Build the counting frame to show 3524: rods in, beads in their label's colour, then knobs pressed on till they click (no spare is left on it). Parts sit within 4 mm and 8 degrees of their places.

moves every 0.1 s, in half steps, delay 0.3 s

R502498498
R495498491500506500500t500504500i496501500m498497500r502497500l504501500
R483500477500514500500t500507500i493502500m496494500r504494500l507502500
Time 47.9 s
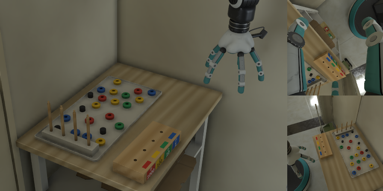C532 R573663544500600500454500411158t500410647i585472647m553573647r447573647l415472647e609534475

R469500463500524500500t500510500i491503500m494492500r506492500l509503500
R461498452500532500500t500510500i491503500m494492500r506492500l509503500
R456498445500536500500t500508500i490503500m494492500r506492500l510503500
R454498442500538500500t500506500i490503500m494492500r506492500l510503500
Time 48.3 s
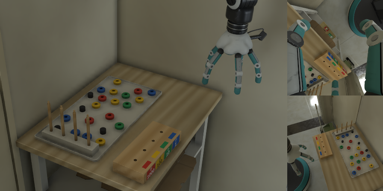C532 R570663541500600500448500415152t500416647i580474647m549568647r451568647l420474647e608534474

R454498442500538500500t500505500i490504500m494491500r506491500l510504500
R454498442500538502500t500506500i490504500m494491500r506491500l510504500
R452498442500540502500t500507500i490504500m494491500r506491500l510504500
R454498442498540502500t500508500i489503500m493491500r507491500l510503500
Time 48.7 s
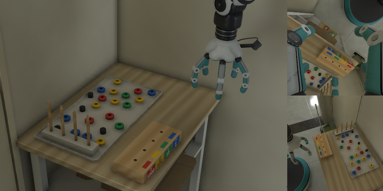C532 R559663527501600500424501435125t500427647i566478647m541556647r459556647l434478647e606532468

R454498442498538502500t500508500i489503500m493491500r507491500l511503500
R454498442500538500500t500508500i489503500m493491500r507491500l511503500
R452500444500538500500t500508500i489504500m493491500r507491500l511504500
R452500444500540502500t500508500i489504500m493491500r507491500l511504500
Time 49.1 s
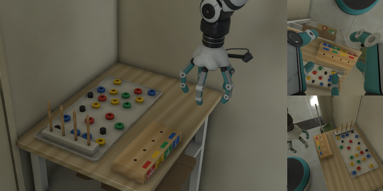C532 R548663515500600500408500460101t500437647i553483647m533545647r467545647l446483647e604532464

R454498444500540502500t500509500i489504500m493490500r507491500l511504500
R454498442498538502500t500510500i489504500m493490500r507490500l511504500
R454498442498538500500t500511500i489503500m493490500r507490500l511503500
R454498442500540500500t500511499i489503499m493491499r507490499l511503499
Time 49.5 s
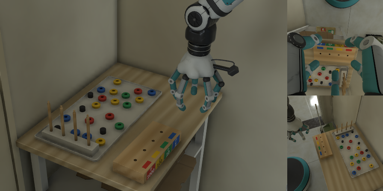C532 R538663503500600501401500488076t500447647i540487647m525535647r475535647l459487647e600532461

R454498444500540502500t500511499i489503499m495493499r507490499l512503499
R456498445500538502500t500511500i494502500m497495500r503495500l506502500
R456498445498538502500t500511500i495502500m497496500r503496500l505502500
R456498445498538502500t500511500m498497500r501498500
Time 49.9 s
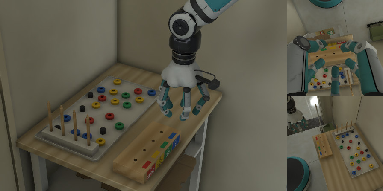C532 R528663491501600501401501514051t500459647i529490647m518525647r482524647l471490647e597532458

R463500454500532500500t500505498i491503497m495493497r506493497l509503497
R469498463500526500500t500517491i475508485m484478485r516479485l525508485
R482498475498518502500t500502500i501500500m500501500r499501500l499500500
Rt500504499i496501498m497496498r502496498l504501498
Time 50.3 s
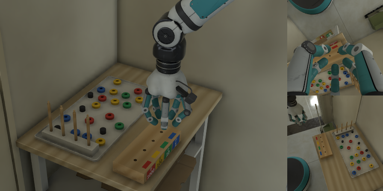C532 R517663478501600500410500543032t500474646i522493646m514519646r487518646l478493646e591534455

Rt500511495i486505491m491487490r509488490l514505491
R504498503500500500500t500497503i509497504m505507504r495507504l491497504
hold
Rl486497506
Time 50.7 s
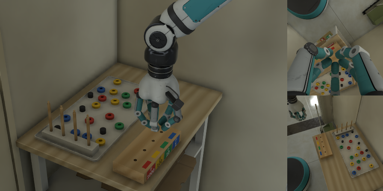C532 R514663475500600500414500550009t500483642i509496640m506509640r494509640l490496640e590535454

B503498500
Ri502500501 B509491500
B519482500
B528474500
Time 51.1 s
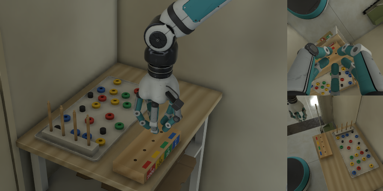C532 R514663475500600500414500550030t500477647i522492646m514519646r486518646l478493646e589535455

B535467500
B541462500
B545458500
B547457500
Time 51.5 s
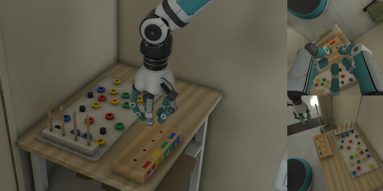C532 R510663487500600500414500550031t500476647i523493647m514519647r486519647l478493646e586535464

B546457501
B544459501
B539463500
B534469500
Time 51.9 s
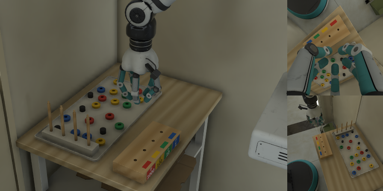C532 R500663515500600500414500550031t500476647i523493647m514519647r486519647l478493646e575535494

B526475500
B518483500
B509492500
hold
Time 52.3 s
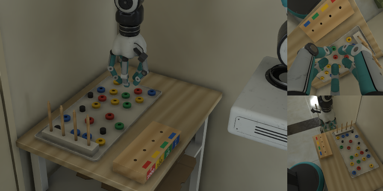C532 R493663533500600500413500550031t500476647i523493647m514519647r486519647l478493646e569535510

hold
hold
hold
hold
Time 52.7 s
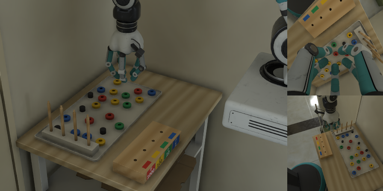C532 R492663537500600500413500550031t500476647i523493647m514519647r486519647l478493646e567534517

hold
hold
R485504492
R466514483
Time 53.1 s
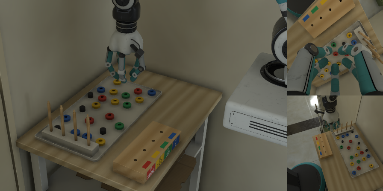C532 R492663537500600500413500550031t500476647i523493647m514519647r486519647l478493646e567535517

R451532474
R444546471500500502500
R440558471
R440560471
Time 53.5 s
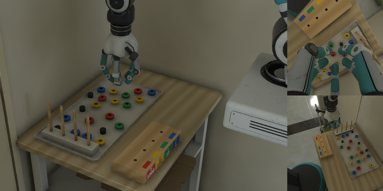C532 R485667534501600500414501550031t500476647i523493647m514519647r486519647l478493646e560538517

R442556469
R444548471
R453532475
R464516482
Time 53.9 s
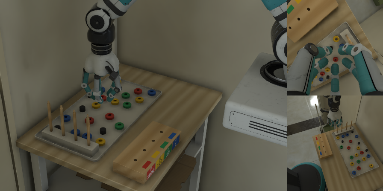C532 R471680527500600500413500550031t500476647i523493647m514519647r486519647l478493646e546548516

R481504491
hold
R504496501
hold
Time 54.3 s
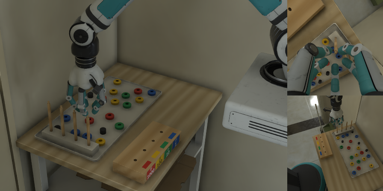C532 R463685523500600500413500550031t500476647i523493647m514519647r486519647l478493646e539554514

hold
hold
R504496503
R506496503
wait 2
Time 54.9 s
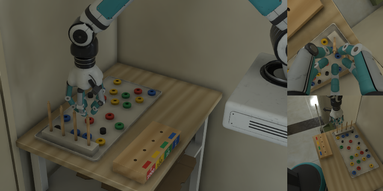C532 R463685523500600500413500550031t500476647i523493647m514519647r486519647l478493646e539554514

hold
R502524500t500504500i496501500m498497500r502497500l502501501
R502552500t500506500i495502500m497496500r503496500l504501501
R502562500t500506500i495502500m497496500r503496500l505502500
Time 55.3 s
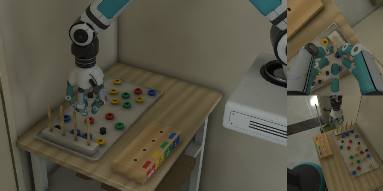C532 R463684523500600500413500550031t500476647i523493647m514519647r486519647l478493646e539554514

R502552502t500506500i495502500m497495500r503496500l506502500
R504534501t500506500i494502500m497495500r503496500l506502500
R504518501t500506500i494502500m497495500r503496500l506502500
Rt500506499i494502499m496495499r504495499l506502499
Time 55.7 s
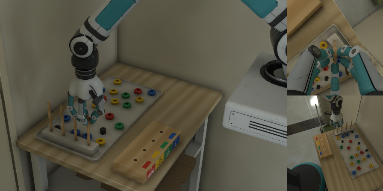C532 R463696523500600500413500550020t500483647i517495647m511515647r489515647l482494647e534560515

Rt500506499i494502499m496495499r504495499l506502499
R502498502t500506500i494502500m496495500r503496500l506502500
Rt500500499i494501499m500500499r500500499l506502499
Rt500502499i492502501m498498499r502498499l503501499
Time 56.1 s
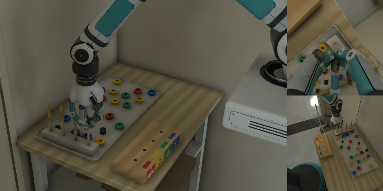C532 R463699523500600500413500550008t500489647i512497647m508510647r492511647l488496647e533561515

R502496500t500512492i484504489m490486489r510486490l515505489
R502474500t500522486i472509476m482475479r517475479l527509478
R504448501t500528480i464512463m478469469r522470469l536510468
R514422502t500526481i465512466m478471470l534510470
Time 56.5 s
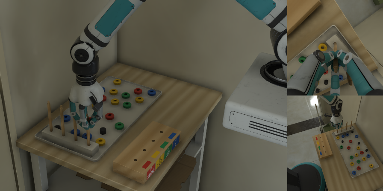C532 R463699523500600500413500550006t500491647i509497650m507510647r493510647l490497648e533561515

R529410507i466511468r521471471
R554420516l533510471
R577438524
R593462526
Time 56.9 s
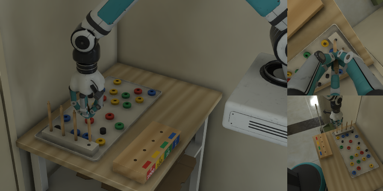C532 R466684524499600500413499550004t500492646i509498648m507508647r494509646l492498646e541552515

R603480528
R607496531
R607506531
R605516530
